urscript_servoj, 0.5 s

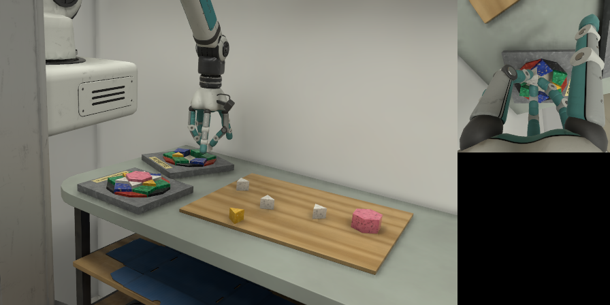R joints -2 60 74 0 46 -90, 703 23 87, 0 0 -100, -3 100 0, 15, tips 0 -15 145, 99 -32 140, 9 11 146, -10 13 146, -91 -30 144. Torso joints 842. Base. Camera -445 -509 416, 89 36 -27, 39 -92 7
servoj([-0.0340, 1.0431, 1.2978, -0.0004, 0.8022, -1.5693])
rq_move(231)
set_thumb([0.000, -0.015, 0.145])
set_index([0.099, -0.032, 0.140])
set_middle([0.009, 0.011, 0.146])
set_ring([-0.010, 0.013, 0.146])
set_little([-0.091, -0.030, 0.144])
set_torso([0.842])
set_base([0.000, 0.000, 0.0000])

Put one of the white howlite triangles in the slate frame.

servoj([-0.1694, 1.1264, 1.1553, -0.0013, 0.8560, -1.3648])
rq_move(255)
set_thumb([0.000, -0.005, 0.139])
set_index([0.100, -0.033, 0.140])
set_middle([0.001, 0.002, 0.140])
set_ring([-0.002, 0.005, 0.140])
set_little([-0.090, -0.029, 0.145])
set_base([0.000, 0.000, 0.0001])
